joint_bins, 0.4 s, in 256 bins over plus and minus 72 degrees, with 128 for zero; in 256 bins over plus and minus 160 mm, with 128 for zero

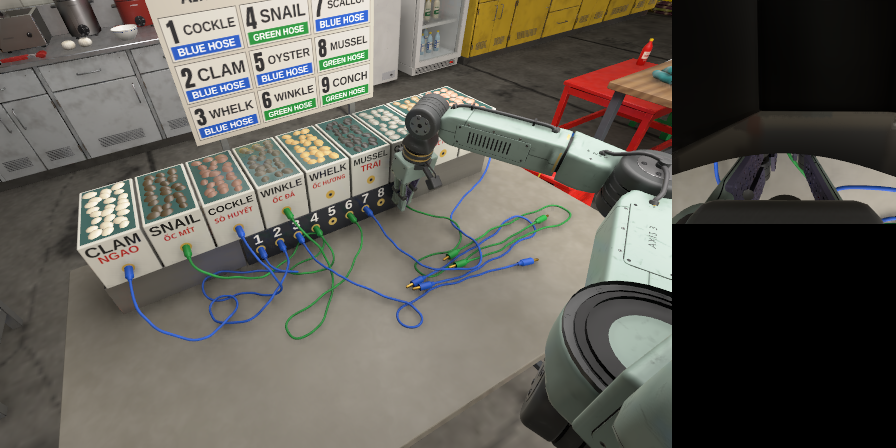R joints 69 93 -86 97 87 -83 29, 775 -186 49, 22 0 -98, -1 -100 0, 14. Torso joints 621. Base. Camera 213 266 608, 68 -31 -67, -47 -88 -6

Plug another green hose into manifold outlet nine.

128 128 128 128 128 128 127 61 128 128 128 128
